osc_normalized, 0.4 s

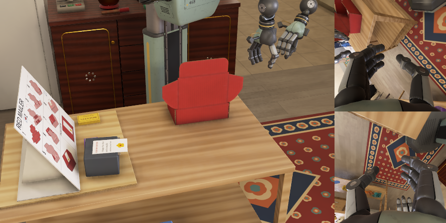R 498 6 169, 1 0 -100, -100 4 -1, 51, tips 0 -35 145, 23 33 147, 0 34 147, -23 33 147. L 458 211 133, 5 -64 -77, -7 76 -64, 27, tips 0 23 145, 23 -21 147, 0 -21 146, -23 -21 146. Base. Camera 1525 -1366 934, -66 55 -51, 65 76 -2

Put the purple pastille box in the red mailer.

[0.165, -0.255, 0.166, 0.060, -0.156, 0.028, 0.07, 0.000, -0.034, 0.000, 0.000, 0.030, 0.000, 0.000, 0.030, 0.000, 0.000, 0.030, 0.000, 0.000, 0.002, 0.000, 0.000, 0.000, 0.000, 0.58, 0.000, 0.000, 0.000, 0.000, 0.000, 0.000, 0.000, 0.000, 0.000, 0.000, 0.000, 0.000, 0.002, 0.001, 0.000]
